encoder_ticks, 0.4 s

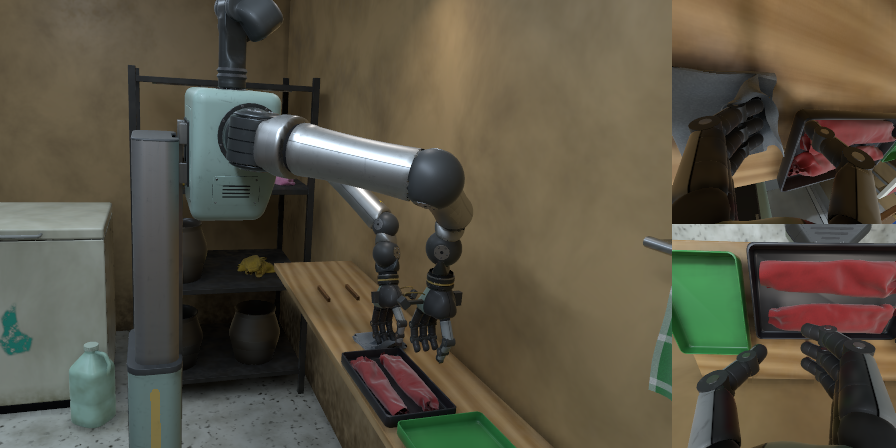R joints 86 50 -109 106 -69 -9 49, 471 -272 145, 0 0 -100, -9 100 0, 39, tips 0 -29 145, 23 28 147, 0 27 147, -23 27 147. L joints 72 21 -112 83 -42 -4 -113, 501 8 40, 1 -35 -94, 14 -93 34, 48, tips 0 33 145, 23 -32 147, 0 -32 147, -23 -32 147. Torso joints 931. Base. Camera -122 -1311 691, 31 92 -23, 95 -30 6
3022,2620,807,3256,1264,1945,2610,39,0,-29,145,23,28,147,0,27,147,-23,27,147,2869,2288,779,2991,1570,2007,763,48,0,33,145,23,-32,147,0,-32,147,-23,-32,147,931,0,0,2048

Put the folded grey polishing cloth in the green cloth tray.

3022,2620,807,3256,1264,1946,2610,39,0,-29,145,23,27,147,0,27,147,-23,27,147,2864,2286,782,2981,1576,2020,758,48,0,33,145,23,-32,147,0,-32,147,-23,-31,147,931,0,0,2048
